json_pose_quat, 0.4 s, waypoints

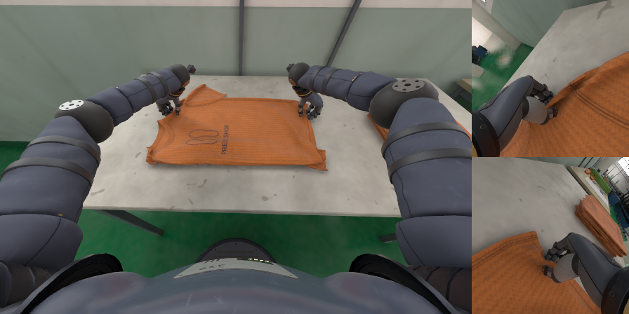R 697 -313 15, 0 2 -100, 18 -98 -2, 13, tips 15 32 124, 21 57 125, 4 61 125, -13 58 122, -28 59 109. L 710 284 15, 0 -1 -100, -37 -93 1, 8, tips 15 -34 124, 21 -59 125, 4 -55 126, -13 -55 122, -28 -56 110. Base. Head 0 55. Camera 121 0 493, 57 0 -82, 0 -100 0
{"right": {"position": [0.697, -0.313, 0.015], "rotation": [0.010, -0.996, -0.093, -0.002], "gripper": 0.013, "thumb": [0.015, 0.032, 0.124], "index": [0.021, 0.057, 0.125], "middle": [0.004, 0.061, 0.125], "ring": [-0.013, 0.058, 0.122], "little": [-0.028, 0.059, 0.109]}, "left": {"position": [0.710, 0.284, 0.015], "rotation": [0.006, 0.982, -0.189, 0.000], "gripper": 0.008, "thumb": [0.015, -0.034, 0.124], "index": [0.021, -0.059, 0.125], "middle": [0.004, -0.055, 0.126], "ring": [-0.013, -0.055, 0.122], "little": [-0.028, -0.056, 0.110]}, "base": [0.000, 0.000, 0.000], "head": [0.001, 0.961]}

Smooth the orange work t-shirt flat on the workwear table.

{"right": {"position": [0.696, -0.309, 0.012], "rotation": [0.010, -0.995, -0.097, 0.001], "gripper": 0.000, "thumb": [0.015, 0.038, 0.124], "index": [0.021, 0.050, 0.125], "middle": [0.004, 0.053, 0.125], "ring": [-0.013, 0.049, 0.122], "little": [-0.028, 0.052, 0.109]}, "left": {"position": [0.708, 0.281, 0.012], "rotation": [0.010, 0.982, -0.188, 0.000], "gripper": 0.000, "thumb": [0.015, -0.041, 0.124], "index": [0.021, -0.051, 0.125], "middle": [0.004, -0.047, 0.125], "ring": [-0.013, -0.048, 0.122], "little": [-0.028, -0.049, 0.110]}, "base": [0.000, 0.000, 0.001], "head": [-0.001, 0.960]}
